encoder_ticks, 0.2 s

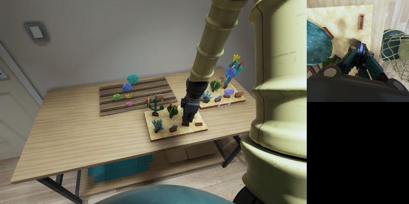R joints 143 10 -13 131 1 -11 99, 528 -357 85, 0 0 -100, -90 44 0, 4. Torso joints 650. Base. Camera 127 -26 701, 66 -23 -71, -33 -94 0
3671,2166,1899,3537,2055,1928,3170,4,650,0,0,2048

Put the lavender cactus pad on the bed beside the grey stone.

3657,2168,1905,3534,2058,1939,3171,0,650,0,0,2048
